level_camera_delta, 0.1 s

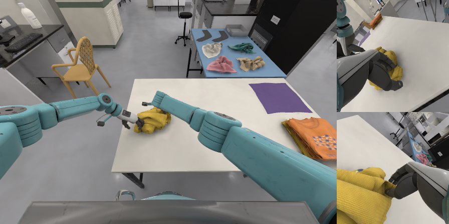R -14 589 476, 0 100 0, 31 0 95, 19, tips 15 30 124, 21 64 125, 4 63 126. L -195 614 368, 0 100 0, -100 0 0, 46, tips 15 -16 124, 21 -77 125, 4 -78 125. Base. Head 0 52. Camera 1447, 0 79 62, 100 0 0

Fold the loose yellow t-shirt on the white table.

R500500500500500500492t500504500i500495500m500494500 L500504500500500500501t500500500i500500500 B500500500 E500500
